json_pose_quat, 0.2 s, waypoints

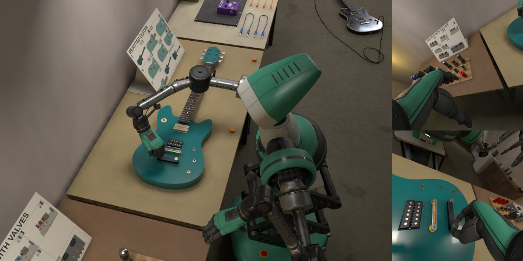R 563 -65 84, 0 -2 -100, -63 78 -1, 4, tips 16 33 124, 16 59 125, 7 45 63, -10 43 56, -22 42 51. L 337 416 258, 0 0 -100, -100 0 0, 96, tips 15 12 123, 21 -106 124, 4 -106 125, -13 -107 122, -28 -104 102. Base. Camera 439 1023 1400, -3 -68 -74, -100 7 -3
{"right": {"position": [0.563, -0.065, 0.084], "rotation": [0.001, 0.334, -0.943, 0.008], "gripper": 0.004, "thumb": [0.016, 0.033, 0.124], "index": [0.016, 0.059, 0.125], "middle": [0.007, 0.045, 0.063], "ring": [-0.010, 0.043, 0.056], "little": [-0.022, 0.042, 0.051]}, "left": {"position": [0.337, 0.416, 0.258], "rotation": [0.000, 0.707, -0.707, 0.000], "gripper": 0.096, "thumb": [0.015, 0.012, 0.123], "index": [0.021, -0.106, 0.124], "middle": [0.004, -0.106, 0.125], "ring": [-0.013, -0.107, 0.122], "little": [-0.028, -0.104, 0.102]}, "base": [0.000, 0.000, 0.000]}

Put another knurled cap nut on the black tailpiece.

{"right": {"position": [0.564, -0.065, 0.082], "gripper": 0.000, "thumb": [0.017, 0.042, 0.122], "index": [0.017, 0.051, 0.123], "middle": [0.006, 0.045, 0.063], "ring": [-0.011, 0.043, 0.056]}, "left": {"position": [0.337, 0.415, 0.258]}}
